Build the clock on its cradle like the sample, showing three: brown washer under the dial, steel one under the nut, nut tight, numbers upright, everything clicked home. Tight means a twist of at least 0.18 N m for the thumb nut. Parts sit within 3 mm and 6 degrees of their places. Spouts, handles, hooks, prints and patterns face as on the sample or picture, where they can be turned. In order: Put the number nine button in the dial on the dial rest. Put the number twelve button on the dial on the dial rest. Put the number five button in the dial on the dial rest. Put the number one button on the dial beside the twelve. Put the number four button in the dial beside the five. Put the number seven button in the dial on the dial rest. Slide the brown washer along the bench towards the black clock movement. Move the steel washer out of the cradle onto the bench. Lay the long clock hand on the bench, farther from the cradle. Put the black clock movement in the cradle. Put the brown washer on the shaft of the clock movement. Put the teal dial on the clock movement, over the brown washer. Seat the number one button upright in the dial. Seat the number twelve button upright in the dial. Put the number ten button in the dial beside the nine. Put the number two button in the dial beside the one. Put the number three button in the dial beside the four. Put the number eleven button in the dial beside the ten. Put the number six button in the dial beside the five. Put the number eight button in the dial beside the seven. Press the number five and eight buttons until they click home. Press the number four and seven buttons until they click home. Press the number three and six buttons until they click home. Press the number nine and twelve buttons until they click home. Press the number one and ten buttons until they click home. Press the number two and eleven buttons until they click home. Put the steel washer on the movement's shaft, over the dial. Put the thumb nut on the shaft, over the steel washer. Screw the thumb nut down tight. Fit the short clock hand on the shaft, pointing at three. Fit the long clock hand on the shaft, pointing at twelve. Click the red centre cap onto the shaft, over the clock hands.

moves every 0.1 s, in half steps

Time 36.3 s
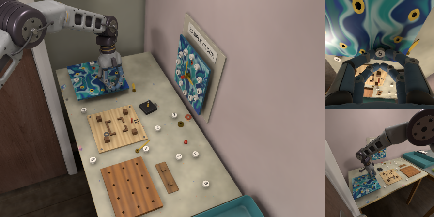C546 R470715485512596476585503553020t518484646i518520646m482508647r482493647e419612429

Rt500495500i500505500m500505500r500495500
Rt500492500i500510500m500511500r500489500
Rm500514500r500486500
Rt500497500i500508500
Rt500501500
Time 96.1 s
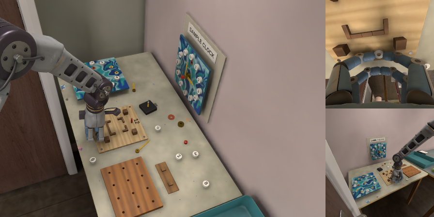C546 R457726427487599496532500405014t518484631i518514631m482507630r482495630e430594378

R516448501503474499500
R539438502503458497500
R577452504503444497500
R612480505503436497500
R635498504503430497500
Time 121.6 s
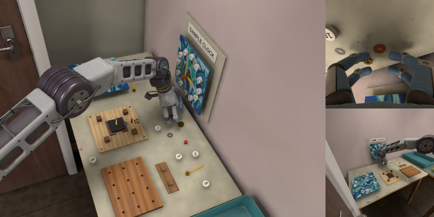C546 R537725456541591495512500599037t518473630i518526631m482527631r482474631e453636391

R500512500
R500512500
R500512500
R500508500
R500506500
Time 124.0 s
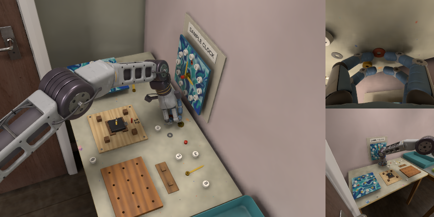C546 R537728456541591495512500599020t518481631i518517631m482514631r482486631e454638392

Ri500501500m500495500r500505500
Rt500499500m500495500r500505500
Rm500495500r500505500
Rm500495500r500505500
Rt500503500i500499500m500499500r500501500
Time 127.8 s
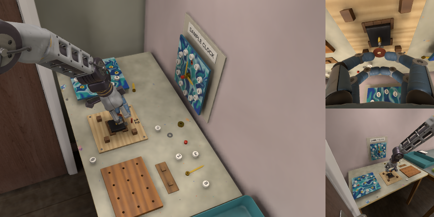C546 R485711441539591512470500595019t518482631i518518631m482506630r482494630e425589375

R488500498
R490500499
R496502499
R500504500
R500506500
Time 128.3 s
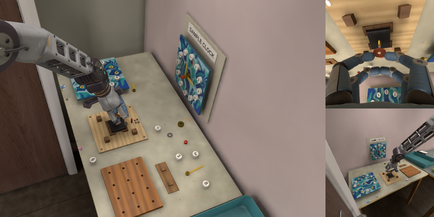C546 R483712441539591512470500595019t518482631i518518631m482506630r482494630e424588375

R500506500
R500506500
R500508500
R500510500
R500512500
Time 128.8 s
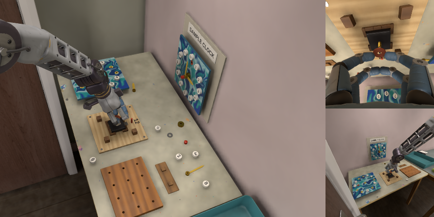C546 R483713441539591512470500595019t518482631i518518631m482506630r482494630e424589376

R500512500
R500510500
R500510500
R500512500
R500512500
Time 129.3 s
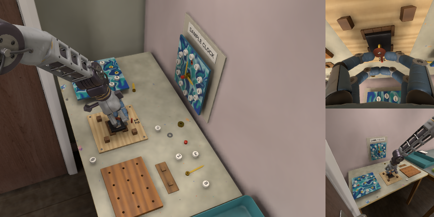C546 R483716441539591512470500595019t518482631i518518631m482506630r482494630e425591377

R500512500
R500512500
R500512500
R500510500
R500512500
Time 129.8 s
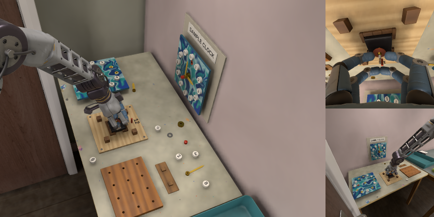C546 R483719441539591512470500595019t518483631i518518631m482506630r482494630e426592379

R500512500
R500512500t500502499i500496498m500498499r500502499
R500512500t500500501i500499500m500499500r500501500
R500510500t500499500i500501500m500501500r500499500
hold
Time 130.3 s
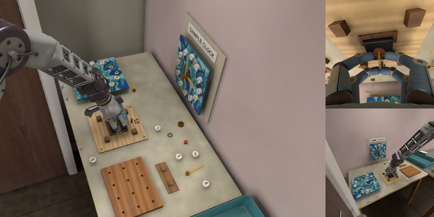C546 R483722441539591512470500595019t518482631i518518632m482507630r482493630e427594380

R500500500t500498500i500502500m500501500r500499500
Ri500503500m500502499r500498499
Rt500494500i500507500m500505500r500495500
Rt500493500i500508500m500512500r500488500
Rt500490501i500509500m500516501r500484501
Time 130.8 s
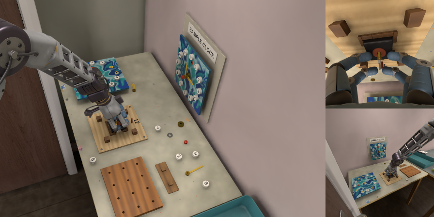C546 R483722441539591512470500595031t518477631i518524631m482512630r482488630e427594380

Ri500507499m500514500r500486500
Rt500494501m500509500r500491500
Ri500501499m500504500
R500500500i500499500
Rt500499499i500498500
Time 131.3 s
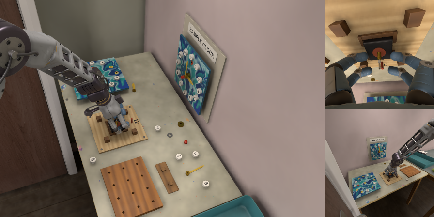C546 R483722441539591512470500595044t518469632i518529630m482526630r482474630e427594380

Rt500500499i500497500
Rt500502499
Rt500503500
Rt500504500
R500498500
R500494500
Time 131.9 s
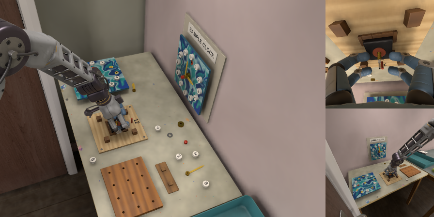C546 R483722441539591512470500595038t518473631i518527630m482526630r482474630e427594380

R500486500
R500480500
R500478500
R500484500
hold
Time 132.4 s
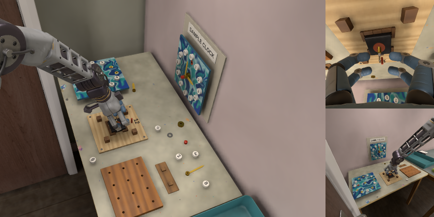C546 R483718441539591512470500595038t518473631i518527630m482526630r482474630e425591378

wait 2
Rt500500501i500500501m500501501r500499501
Rt500493507i500507508m500508508r500492508
Rt500481514i500523516m500524516r500476516
Rt500464515i500535515m500536515r500464515
Rt500463509i500538508m500538508r500463508
Rm500525501r500475501
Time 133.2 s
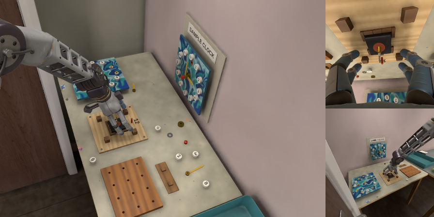C546 R483717441539591512470500595107t518439648i518562648m482562648r482438648e425591378

Rt500487499i500512499
hold
hold
R505498510504500499500t500503500i500498500m500498500r500503500
R512494521511498497500t500508500i500495500m500494500r500506500
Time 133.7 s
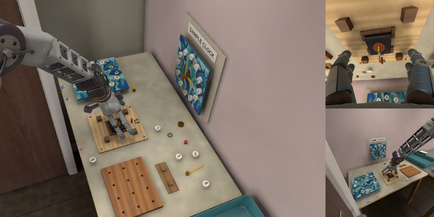C546 R483717442539591513470499595126t518427647i518573647m482573647r482427647e425591378

R521484540522498497500t500510500i500492500m500491500r500509500
R525470559535496497500t500510500i500490500m500490500r500510500
R528452576545494498500t500508499i500490499m500490499r500510499
R524440581549490499500t500506499i500490499m500490499r500510499
R513450563537492502500t500505500i500490500m500489500r500511500
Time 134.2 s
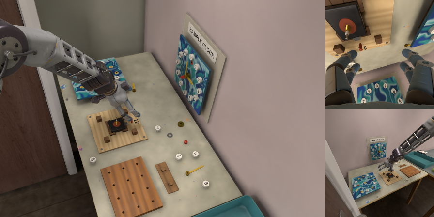C546 R489708457540582541465472590101t518441647i518558647m482558647r482442646e427591376

R503468537522494503500t500505500i500490500m500489500r500511500
R501480521514496502500t500507500i500489500m500489500r500511500
R503482518512496502500t500508500i500488500m500489500r500511500
R501484517512496502500t500508500i500488500m500489500r500512500
R497484516510494503500t500508500i500488500m500488500r500512500
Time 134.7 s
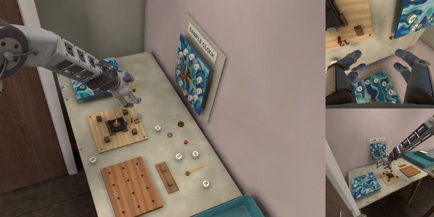C546 R490702465536576554462459583074t518452647i518542647m482542647r482459646e428590374

R498484518510494503500t500508500i500488500m500488500r500512500
R498484518509496505500t500508500i500488500m500488500r500512500
R500484519511496506500t500509500i500488500m500488500r500512500
R493482523514492509500t500510500i500490500m500490500r500506500
R478480537524484518500t500511500i500495500m500495500r500505500
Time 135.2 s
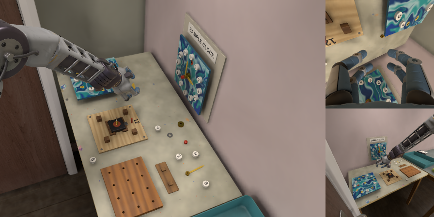C546 R489698470531571563461450577044t518465647i518525647m482524647r482475646e429590373

R459488543531476529500t500511500i500496500m500497500r500504500
R443510534527472540500t500510500i500498500r500503500
R429528517519470546500t500503499i500493499m500493499r500506499
R423536498509468551500t500501500i500499500m500499500r500501500
R427538487503470549500t500501500
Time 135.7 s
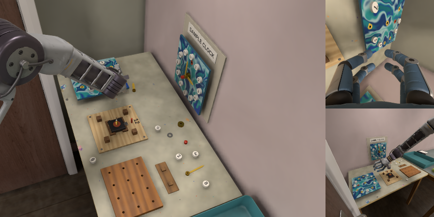C546 R473701477493562578467425557026t518476646i518519646m482519646r482481646e436595375

R437538482499474542500t500505499i500497499m500497499r500503499
R455536483498480531500t500502500i500502500m500502500r500498500
R477532488499488516500t500501500r500499500
R493526496
hold
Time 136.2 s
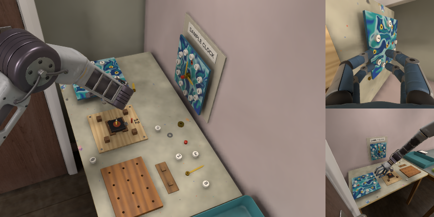C546 R463708473468559575477419554025t518479646i518520646m482520646r482480646e441602378

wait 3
R500500500
hold
hold
R499516504
R499530508500498500500
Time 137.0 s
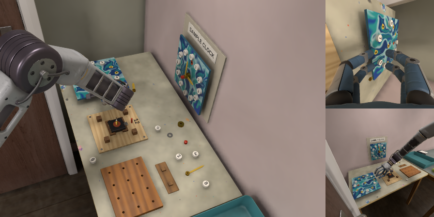C546 R463710473468559575477419554026t518479646i518521646m482521646r482480646e442603379

R499540510
R497538510502498501500
R496538507
R496534507504500501500
R496522507504500501500
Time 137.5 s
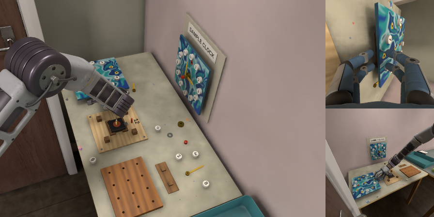C546 R462720476467557575477418552026t518479646i518521646m482521646r482480646e444610383

R498514508504500501500i500499500m500499500
R496506511506500502500t500503499i500495499m500495499r500505499
R493504515509500505500t500501500i500499500m500499500r500500501
R493502517511500506500t500503499i500495499m500495499r500505499
R493500517511500506500t500511496i500484494m500484494r500515494
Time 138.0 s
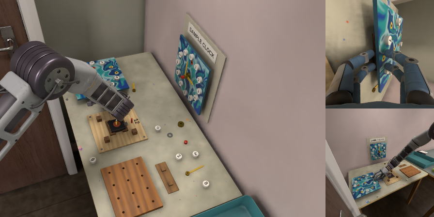C546 R461721479465551579479414546020t518482646i518517646m482517646r482483646e446614385

R492500518510500503500t500501501i500500501m500500501r500500501
R493502517508502502500t500505499i500492498m500493498r500508498
Rt500495503i500508504m500508504r500494503
R499500504502500501500t500497501i500506502m500505502
Ri500508502m500507502r500493502
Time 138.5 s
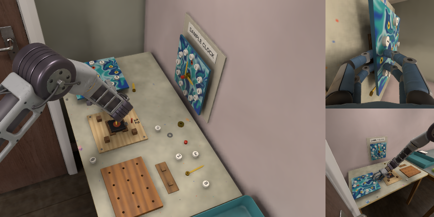C546 R459721482465547581481412543017t518483646i518516647m482516646r482484646e446616387

Rt500503500i500501500m500501500r500503500
Rt500505500r500506500
Ri500499500m500499500
Rt500505500r500505500
Rt500505500r500506500
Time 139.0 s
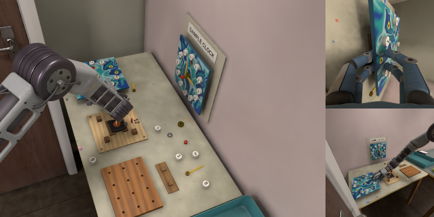C546 R459721482464547581481412543014t518488646i518518647m482518647r482488647e446616387

Rr500506500
R500500500t500506498i500490497m500490497r500510496
Rt500519489i500470485m500470485r500528482
Rt500529479i500456470m500456470r500541466
Rt500532476i500455466m500455466r500544461
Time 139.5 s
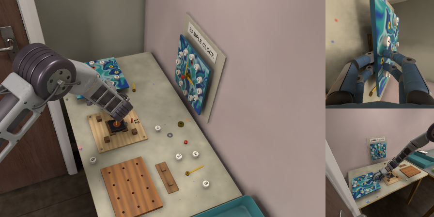C546 R459721482464546581481411542004t518493645i518513645m482513645r482493646e446617387

Rt500531477
hold
hold
R501494498501500503500t500530478
R501484498507500504500
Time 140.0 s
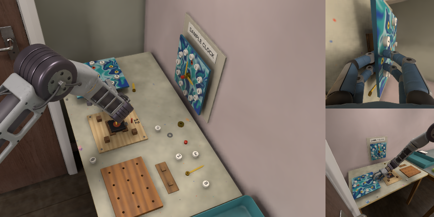C546 R459720482464544582482410540003t518494645i518513645m482513645r482494645e446617387

R499472496513500506500
R499462496518500508500t500529479r500542464
R499454496522500511500
R501450496525500512500t500527481r500540466
R505448491529500514500
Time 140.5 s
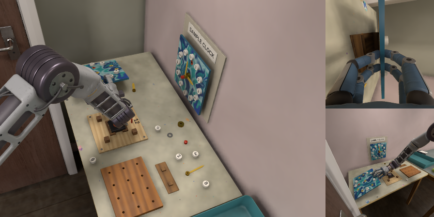C546 R459710481461527588489404524001t518497642i518513645m482514645r482497643e448616385

R511452478531500514500t500525483i500454465m500454465r500538470
R520462458529500514500t500524484i500453463m500453463r500537471
R524472440526502511500t500522486i500453462m500452462r500537472
R518484437521512507500
R506494441515522505500
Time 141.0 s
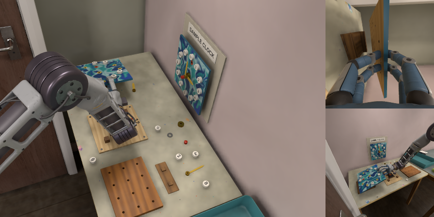C546 R463701469464502593499400501000t518498641i518514646m482515646r482498642e454617380

R496500448510534503500i500452461m500452461r500536473
R493504451508542502500
R488504454508548502500
R489508456506550502500
R488504458506550500500t500521487i500452460m500452460r500536474
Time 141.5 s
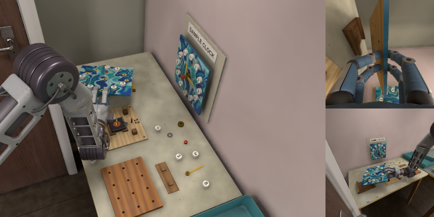C546 R462702458501496600500400496000t518498641i518514646m482514646r482498642e449612381

R487506462506548500500
R487506462506548500500
R486506464507548498500
R488506465507548498500
R488506467507548498500t500521488i500452459m500452459r500535475
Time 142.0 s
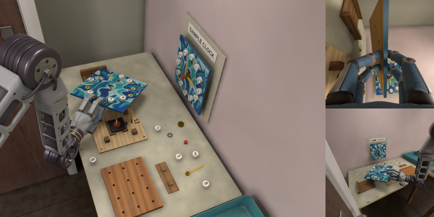C546 R461704448541492591497400493000t518498641i518514646m482514646r482497642e437614391

R488504465507550498500
R486504466506550496500
R486504466506550496500
R488504467506550496500
R488506465508550496500
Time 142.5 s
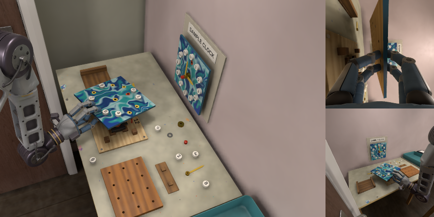C546 R459704439572489569491401493000t518498642i518514646m482514646r482497642e416617403

R488508465506548496500t500521488i500452458m500452458r500535476
R488508471506544496500
R490510478506536496500
R493516483505522497500
R496520486
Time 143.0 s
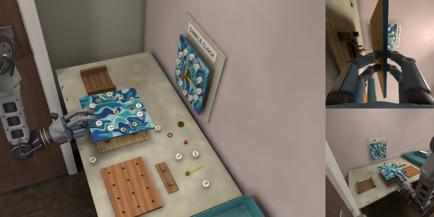C546 R457708430590485541486401494000t518497642i518514646m482514646r482497642e401622409

R499514491t500520488i500452457m500452457r500534477
hold
R500500500501500498500
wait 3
Rt500520489i500452456m500452456r500534479
hold
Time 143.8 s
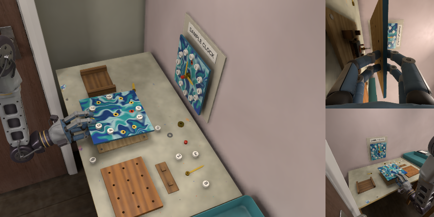C546 R457709430590485541486401494000t518497642i518514646m482514646r482497643e401624410

R500498500
hold
hold
R501510504500500500500
R500520506497500503500
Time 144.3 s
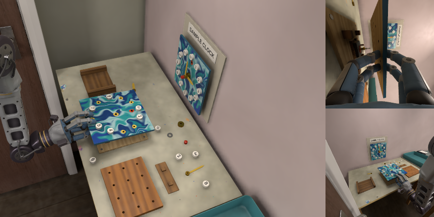C546 R457709430590485541486401494000t518497643i518513646m482513646r482497643e401625410

R499526508t500520489i500452455m500452455r500533479
R499522504499500502500
R501522503
R500518500
R499512502
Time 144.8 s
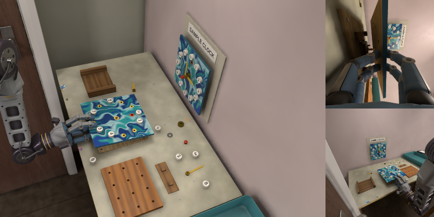C546 R457715431590488541489401495000t518497643i518513646m482513646r482497643e401629412

hold
R500500500t500519490m500452454r500533480
hold
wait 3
Ri500452454
R501498498498500499500
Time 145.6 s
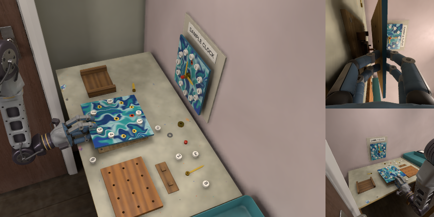C546 R457716431590488541489401495000t518496643i518513646m482513646r482496643e401630412

R501500498497500501500
R500500500497500503500
R500500500499500504500
R500498500499500504500
R500500500499500504500
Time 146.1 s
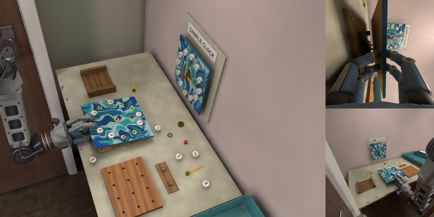C546 R457717431591492541492400497000t518496643i518513646m482513646r482496643e401627412

R500500500497500503500
R500502500496500505500
R500502500498500508500
R500502500496500511500
R500502500494502513500
